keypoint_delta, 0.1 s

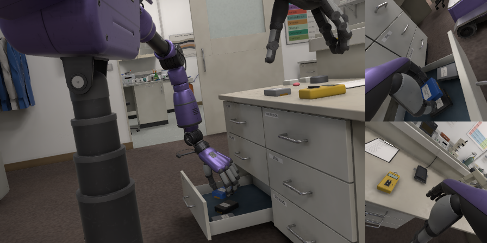R 375 -18 967, 0 100 0, 100 0 -5, 168, tips 26 -19 216, 37 182 218, 7 183 219, -22 184 213, -49 181 180. L 128 654 1617, 14 99 8, -63 2 78, 72, tips 27 -31 218, 37 -130 220, 7 -130 219, -22 -129 213, -49 -128 191. Camera 780, -2 15 99, 99 14 0

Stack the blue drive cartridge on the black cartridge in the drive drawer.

R500500500500500500500501500 L503536508507497496489502519t500477496i500513498m500507498r500503500l500500500
